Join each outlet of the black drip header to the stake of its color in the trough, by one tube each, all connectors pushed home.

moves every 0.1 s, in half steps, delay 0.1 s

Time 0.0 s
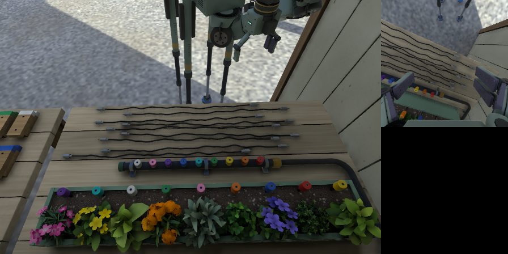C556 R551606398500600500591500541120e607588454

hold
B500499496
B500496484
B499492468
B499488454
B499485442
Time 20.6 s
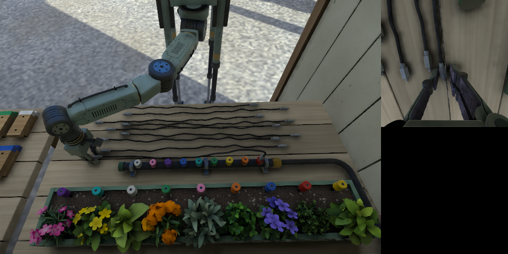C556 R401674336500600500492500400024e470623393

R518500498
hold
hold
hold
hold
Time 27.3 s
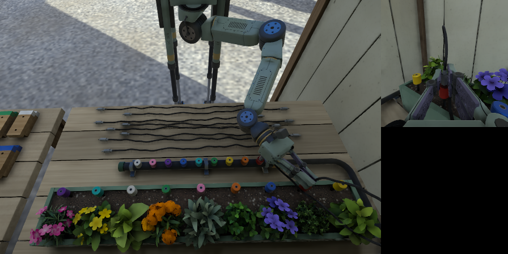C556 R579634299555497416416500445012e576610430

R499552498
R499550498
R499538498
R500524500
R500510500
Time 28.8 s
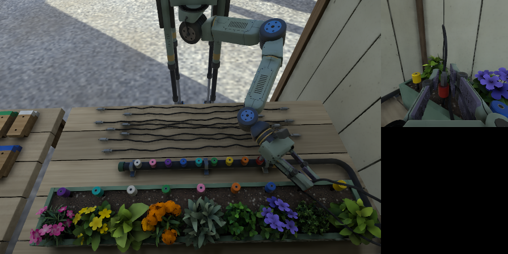C556 R579634298554500416416500446024e576609431

hold
R497494505
R491480516
R481458532
R473436545
R468414549496502508500e506442542
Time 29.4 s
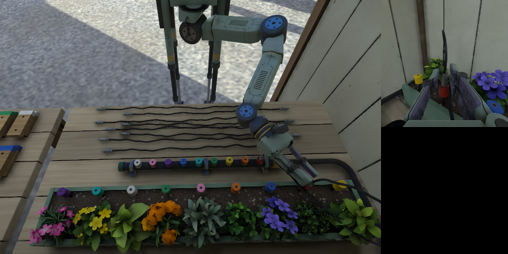C556 R577630302554500416416500446023e577606434

R464398550489506525500e518472553
R458386546486508539500e520486552
R454382539489508548500e510478541
R437394526496508550500e502490512
R417416516503508554500e491492486
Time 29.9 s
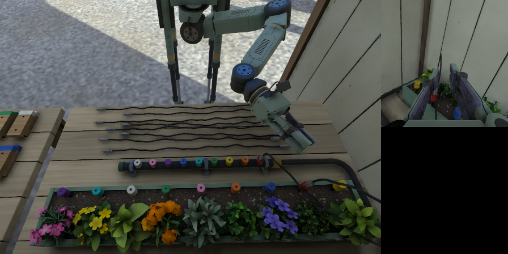C556 R566603314549507413417475451023e581596446

R398450509511506551500
R376478508515504545500
R368506509520502540500e462506424
R369526511524500534500e455512416
R371540512525498530500e448502421
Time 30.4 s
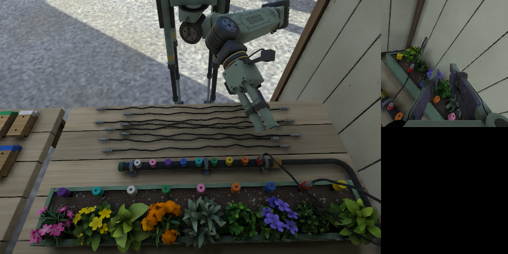C556 R538591318536535414433446450024e574594435

R374544515523496524500e442492429
R375548517522494522500e437492433
R377552518524494521500e431496433
R380554520523494519500e429502435
R382556521523492519500e426506438
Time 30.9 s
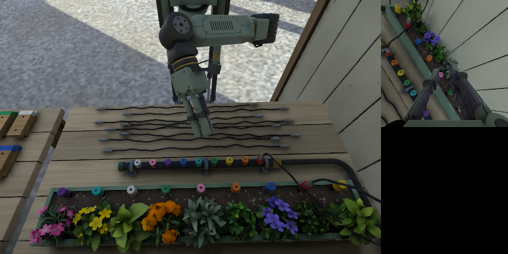C556 R506602321529558424447444437023e558593415

R381558521525492519500e423500446
R379558524525492519500e418502450
R384558525525490519500e416512452
R382560527527488518500e410522452
R382560527527486518500e407528456
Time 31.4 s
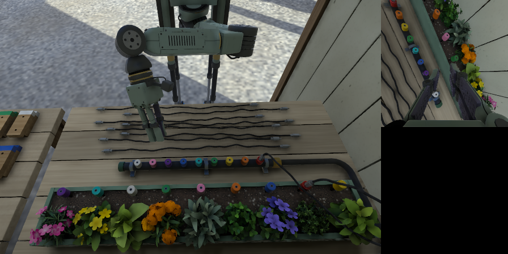C556 R474618327522578442462452421024e536595400

R383562529527486518500e407530462
R383564529529484518500e407512475
R388562530529482518500e407512481
R392556530530480519500e409530482
R400554530532478521500e417542486
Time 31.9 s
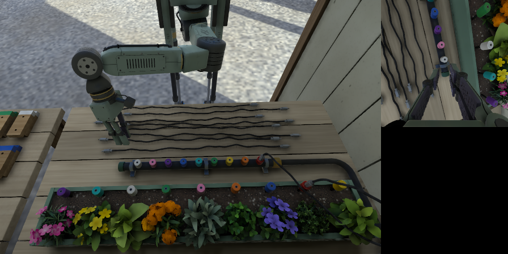C556 R442635335514594468481470406024e510600391

R414548527532478519500e425536492
R431536521526482514500
R449526517518486511500
R465518514511490507500
R476512510506494504500
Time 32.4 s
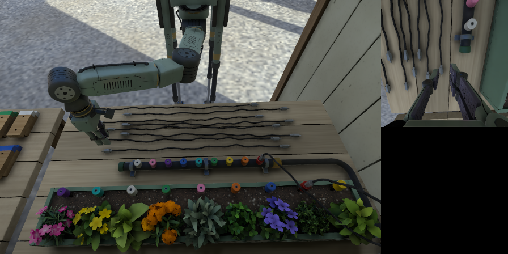C556 R418648342502600497504497400023e491609389

R485508505
R492504503
hold
hold
hold
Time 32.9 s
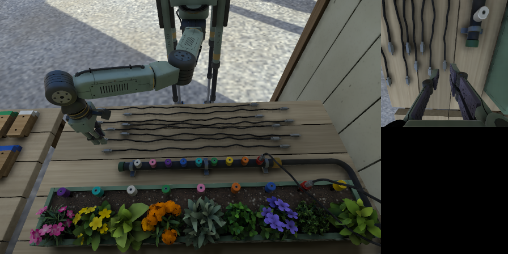C556 R414650344500600500506500400024e489611389

R499526498
R497554499
R497574499500502500500e511536494
R498578501e511536494
R500570500e511534496
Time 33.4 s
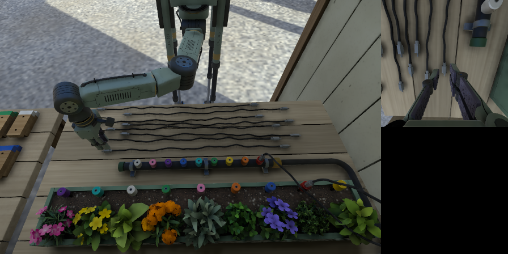C556 R413662344500600500505500400024e490616388

R500552500e508528497
R500538500e501518497
R500528500
R500514500
R500508500
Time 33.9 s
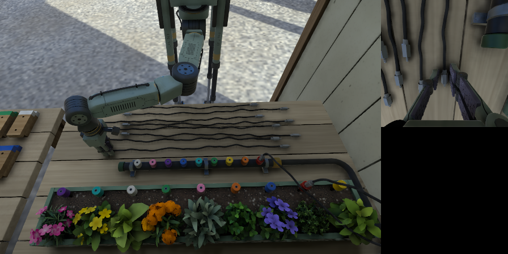C556 R413673344500600500505500400024e492622388

hold
hold
hold
R500500500500500500476
hold
hold
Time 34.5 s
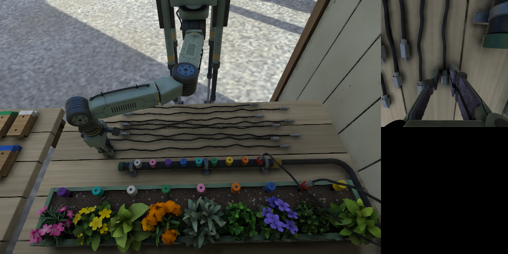C556 R413674344500600500505500400022e492623388

hold
hold
hold
hold
hold
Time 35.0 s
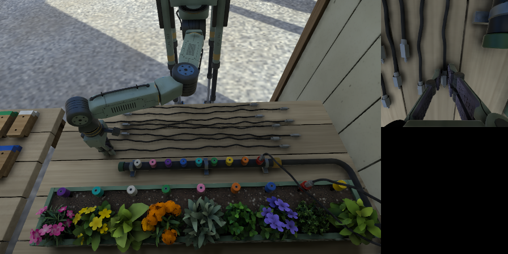C556 R413674344500600500505500400014e492623388

R501490502
R503472501497504497500
R505458503490512491500
R506456504483520482500
R508458506475528477500
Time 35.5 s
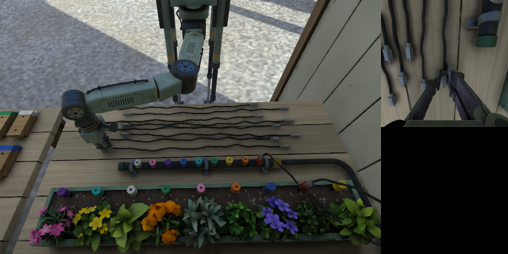C556 R414669344503600497501496400014e491620388

R513460506471534472500
R520460508469536470500e506448506
R527462510469534470500
R535464509469534470500
R539468508468534469500
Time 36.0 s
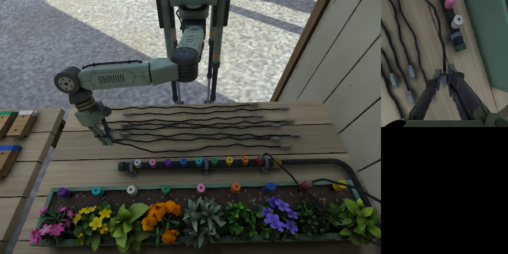C556 R419657346523590463465473411014e492608389

R541470503466532469500
R542472499466532467500
R544474493468532467500
R545478489469530466500e528456514
R545482483468526467500e524458515
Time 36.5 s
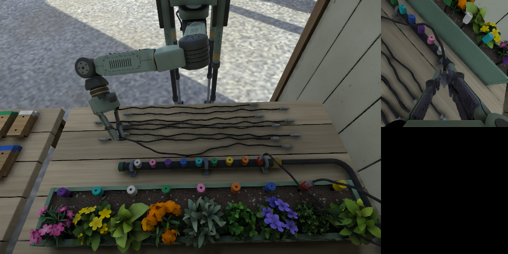C556 R431649346530565430431464437014e501597392

R545484476467526465500e520462516
R543490471468524462500e522486507
R539492466468522460500e521504499
R533500461468522462500e513502500
R529504461469518464500e511510496
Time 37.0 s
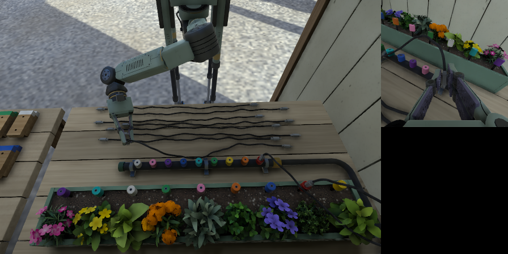C556 R442646339528530409409478465014e507591394

R519508464472514467500e503524490
R512514468478512472500e501528489
R508514474484508478500e503526490
R506514479488506483500e501526491
R502512482492504488500e502522493
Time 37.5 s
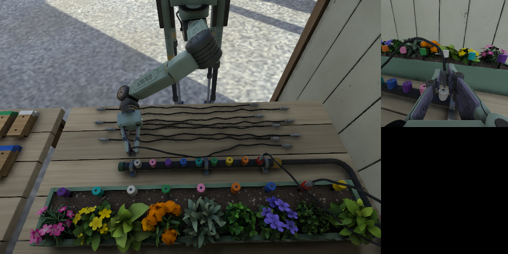C556 R446649330521504402402497478014e508596392

R501510489e501512496
R502504493
hold
hold
hold
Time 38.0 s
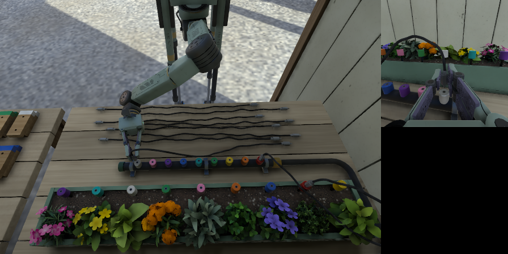C556 R447651328520500402402500480014e508599391

hold
hold
hold
R502508499
R501514497
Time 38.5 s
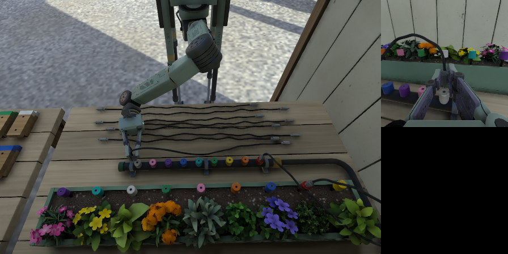C556 R447651328520500402402500480014e508599391

R501518497
R500520500
R500522500
R500522500
R500528500
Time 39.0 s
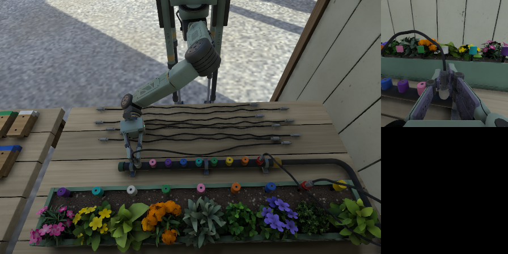C556 R447655327520499402402500480014e508602390

R500536500
R502542499
R502548499
R502548499
R502544499
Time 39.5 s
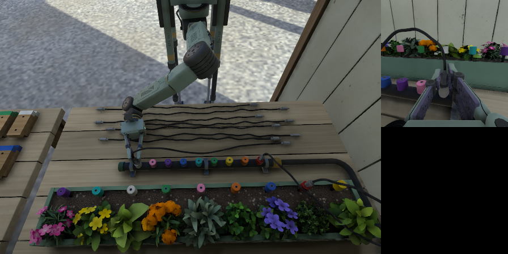C556 R447657327520495402402499480015e506605390

R502528499
R502514499
R502502499
R500494500e504482505
R501492502502500499500
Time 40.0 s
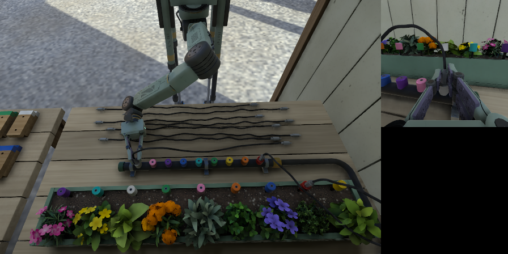C556 R447658327520499402402500480014e507604390

hold
hold
hold
hold
hold
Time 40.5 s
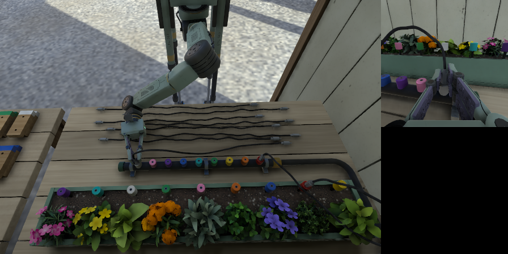C556 R447658327520501402402500480014e507603390

R501498502500500500500
hold
hold
hold
R500500500
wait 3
R500500500500500500510
hold
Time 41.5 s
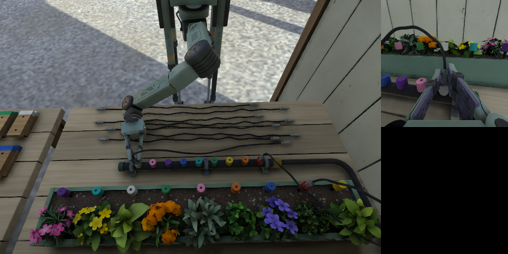C556 R447658327520501402402500480014e507603390

hold
hold
hold
R500494506500502500500
R500488519500506500500
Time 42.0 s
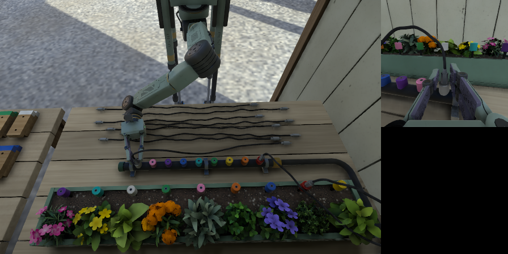C556 R447657327520501402402500480024e507603390

R503486527504516501500e543484509
R506488530509528501500e583490514
R513488532511538501500e614494525
R517488538510546499500e634494539
R526488544509550497500e646494558
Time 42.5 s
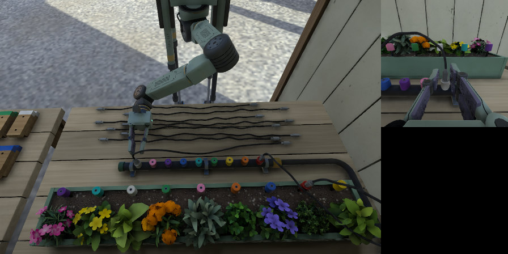C556 R448654334501506400400500499024e523600394

R532488544508550493500e648496576
R540490543508548491500e646500594
R545490540506546492500e636504608
R551490538505542490500e619498616
R554490535504538488500
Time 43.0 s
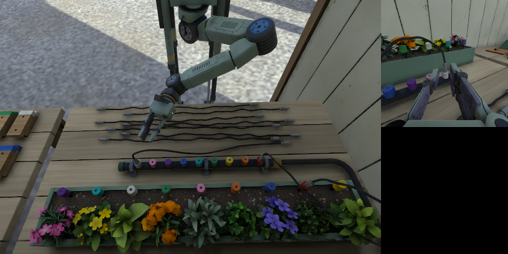C556 R458651346456516412411505545024e560600415

R555492530504536488500
R558492527502534489500
R563492523502530487500
R564492521501528485500
R570492519501528485500
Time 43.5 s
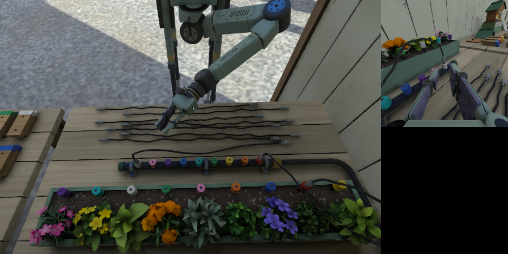C556 R474648354434525429429513570024e580597444

R573492515501526485500
R580490513502524482500
R587490513502524480500
R594488510501526478500
R606488506502526474500
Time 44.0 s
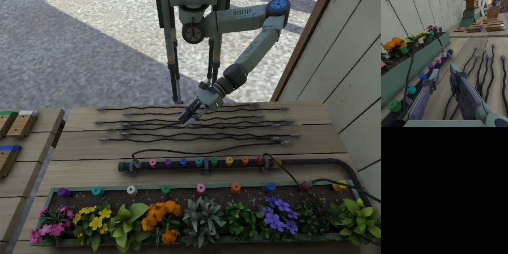C556 R495646359425538446451522584024e588607466

R613486504503524472500
R625484500502524470500
R632484496504522467500
R632488491507520464500e489458480
R635488488507516459500e483444470
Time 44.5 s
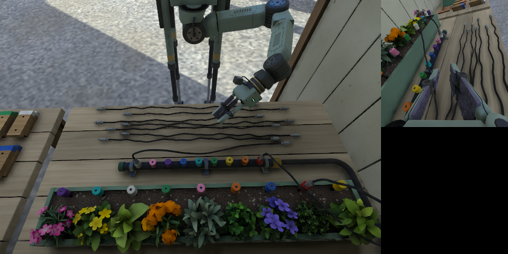C556 R528642360429560463477529593024e589608471

R636490484509514457500e480444460
R635494480510512454500e477448451
R631498477514510453500e476462441
R619504477516506452500e476474436
R612510475517502452500e478486434
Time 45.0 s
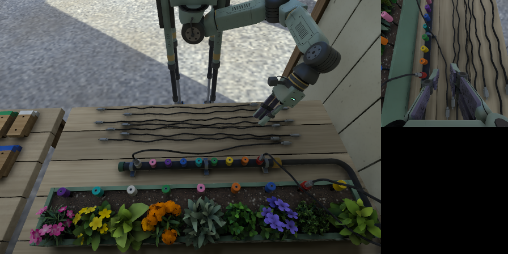C556 R564641356454586478499524597024e585596461

R593514477518498454500e477488438
R578520480519496458500e474484441
R559522482519494462500e472482448
R544522485516494467500
R530522490513496475500
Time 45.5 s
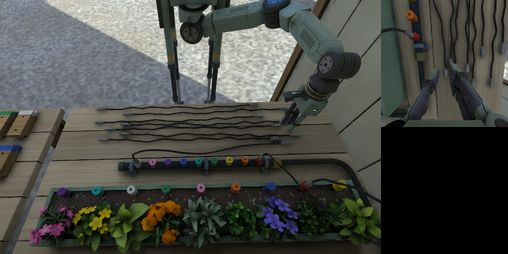C556 R586645352489599495503506600024e579592445

R523520492507496483500
R515514495503498490500
R509510497
hold
hold
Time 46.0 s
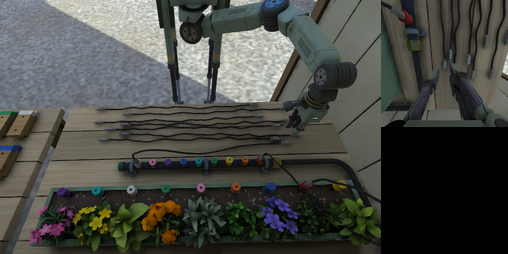C556 R591649351500600500501500600024e576592440

hold
R513528500
R527556499
R535576499500502500500
R531578498500502500500
